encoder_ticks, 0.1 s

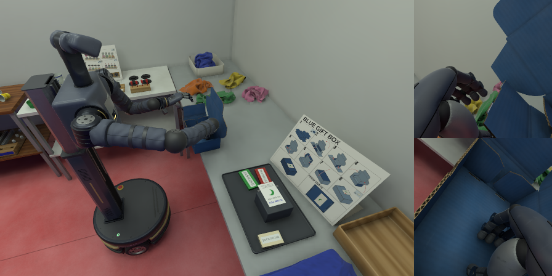R joints 83 22 -108 69 126 -43 -62, 581 -28 17, 3 1 -100, 3 100 1, 39, tips 16 18 124, 21 72 125, 4 73 125, -13 74 122, -27 77 109. L joints 12 28 -38 132 -39 -76 58, 520 184 152, 69 17 -70, -68 -18 -71, 51, tips 14 -16 124, 21 -81 125, 4 -83 125, -13 -83 122, -27 -86 109. Torso joints 646. Base. Camera 346 -945 867, 19 73 -66, 96 -27 -2
2997,2303,814,2836,3480,1564,1345,39,16,18,124,21,72,125,4,73,125,-13,74,122,-27,77,109,2180,2369,1614,3548,1602,1180,2712,51,14,-16,124,21,-81,125,4,-83,125,-13,-83,122,-27,-86,109,646,0,0,2048

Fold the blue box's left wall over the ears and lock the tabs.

2975,2300,820,2819,3485,1564,1322,37,15,22,124,21,72,126,4,73,125,-13,75,122,-27,77,109,2202,2328,1572,3498,1590,1181,2716,67,15,0,124,21,-83,125,4,-84,125,-13,-84,122,-27,-86,109,646,0,0,2048
